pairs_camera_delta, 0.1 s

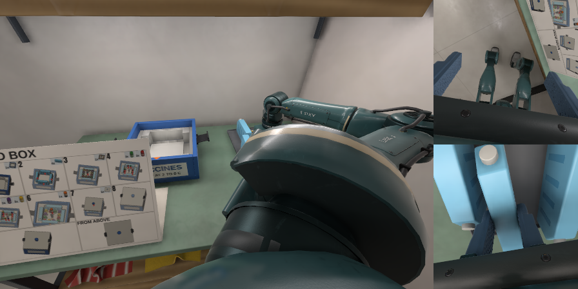R 196 29 648, 2 79 62, 98 -15 16, 30. L -430 63 114, 0 79 61, 51 -53 68, 110. Base. Head -59 38. Camera 1309, 0 -79 -61

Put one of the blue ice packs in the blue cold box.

R: position x=-1 y=-34 z=-27 rotation rx=+0.1 ry=+0.0 rz=+0.0 grip=-8 | L: position x=+0 y=+0 z=+0 | base forward=+0 left=+0 turn_left=+0.0
